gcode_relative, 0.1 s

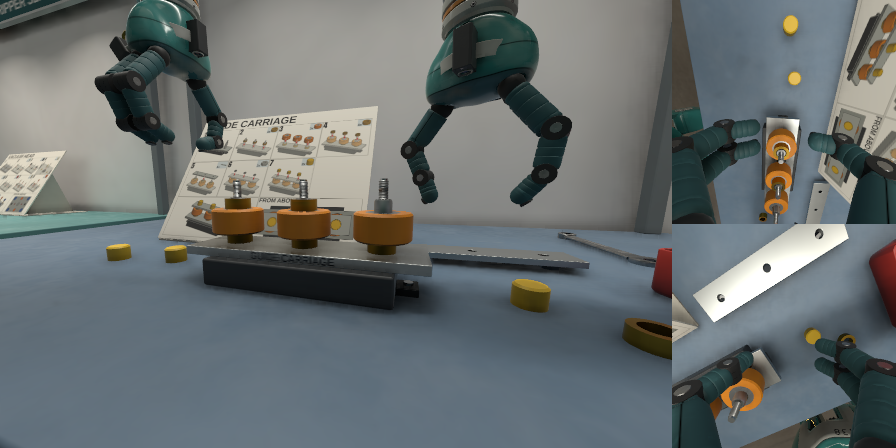R 454 -38 100, 1 -4 -100, -44 -90 3, 66, tips 0 -42 141, 12 41 143, -12 41 143. L 425 290 152, 1 0 -100, 100 1 1, 46, tips 0 32 129, 12 -31 131, -12 -31 131. Base. Camera 183 25 103, 95 27 -14, 27 -96 0

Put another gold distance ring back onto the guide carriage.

T1 G91 G1 X-7.2 Y-17.4 Z-8.9 A0.0 B0.4 C2.4 S65.3
T2 G91 G1 X0.0 Y0.0 Z0.0 A0.0 B0.0 C0.0 S46.2
